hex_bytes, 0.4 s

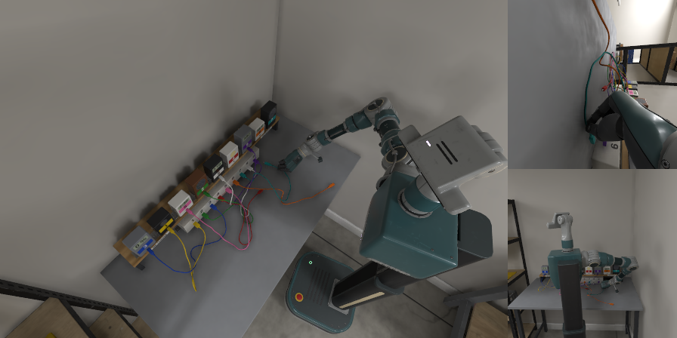R 137 1106 737, -66 70 26, -38 -1 -92, 0, tips 14 42 125, 17 51 125, 7 45 63, -10 41 57, -21 41 51. Base. Camera 1119, 0 83 55, 100 0 0

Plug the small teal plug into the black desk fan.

9107B06EE77A80B764FFF8008008008008008008008008008038187F4800800800800800800
